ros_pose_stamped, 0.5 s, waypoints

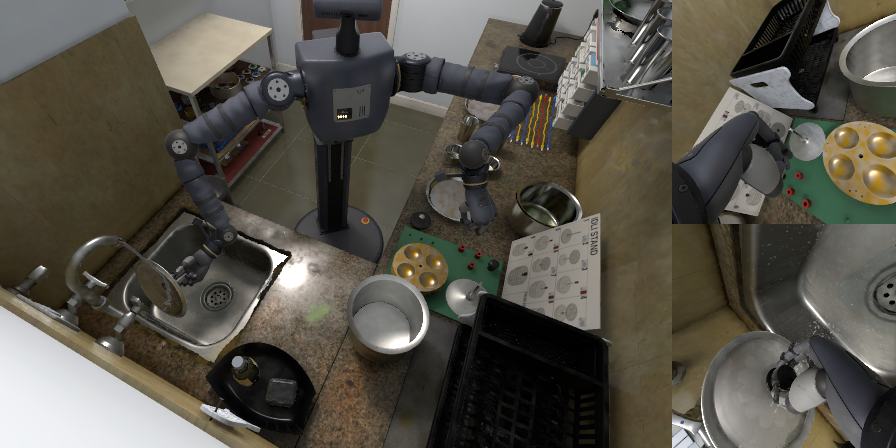R 429 -670 74, 66 -66 36, 1 -47 -88, 31, tips 14 27 124, 24 70 125, 6 74 125, -10 43 56, -22 42 51. L 585 208 244, 0 0 -100, -100 -9 0, 0, tips 21 -44 80, 17 -47 124, 6 -44 75, -10 -40 66, -22 -39 60. Base. Camera 1012 -303 1028, -56 16 -81, 26 96 1
right_pose: {position: {x: 0.4287, y: -0.6699, z: 0.0736}, orientation: {x: -0.303, y: 0.479, z: -0.803, w: 0.184}}
right_gripper: {position: 0.0305}
right_thumb: {thumb_x: 0.0142, thumb_y: 0.0268, thumb_z: 0.1240}
right_index: {index_x: 0.0241, index_y: 0.0704, index_z: 0.1254}
right_middle: {middle_x: 0.0060, middle_y: 0.0744, middle_z: 0.1252}
right_ring: {ring_x: -0.0101, ring_y: 0.0430, ring_z: 0.0559}
right_little: {little_x: -0.0217, little_y: 0.0415, little_z: 0.0512}
left_pose: {position: {x: 0.5854, y: 0.2084, z: 0.2442}, orientation: {x: 0.737, y: -0.676, z: 0.003, w: 0.000}}
left_gripper: {position: 0.0000}
left_thumb: {thumb_x: 0.0214, thumb_y: -0.0440, thumb_z: 0.0804}
left_index: {index_x: 0.0173, index_y: -0.0471, index_z: 0.1243}
left_middle: {middle_x: 0.0060, middle_y: -0.0435, middle_z: 0.0745}
left_ring: {ring_x: -0.0101, ring_y: -0.0400, ring_z: 0.0663}
left_little: {little_x: -0.0225, little_y: -0.0389, little_z: 0.0598}
base: {forward: 0.0000, left: 0.0000, turn_left: 0.000}

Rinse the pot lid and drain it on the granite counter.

right_pose: {position: {x: 0.4184, y: -0.6785, z: 0.0747}, orientation: {x: -0.361, y: 0.437, z: -0.820, w: 0.082}}
right_gripper: {position: 0.0158}
right_thumb: {thumb_x: 0.0180, thumb_y: 0.0546, thumb_z: 0.1140}
right_index: {index_x: 0.0219, index_y: 0.0545, index_z: 0.1212}
right_middle: {middle_x: 0.0058, middle_y: 0.0615, middle_z: 0.1214}
right_ring: {ring_x: -0.0102, ring_y: 0.0433, ring_z: 0.0557}
right_little: {little_x: -0.0212, little_y: 0.0413, little_z: 0.0514}
left_pose: {position: {x: 0.5851, y: 0.2087, z: 0.2443}, orientation: {x: 0.737, y: -0.676, z: 0.004, w: 0.000}}
left_thumb: {thumb_x: 0.0213, thumb_y: -0.0440, thumb_z: 0.0804}
left_index: {index_x: 0.0170, index_y: -0.0479, index_z: 0.1248}
left_middle: {middle_x: 0.0058, middle_y: -0.0440, middle_z: 0.0740}
left_ring: {ring_x: -0.0101, ring_y: -0.0400, ring_z: 0.0662}
left_little: {little_x: -0.0221, little_y: -0.0389, little_z: 0.0602}
base: {forward: -0.0001, left: 0.0000, turn_left: 0.000}
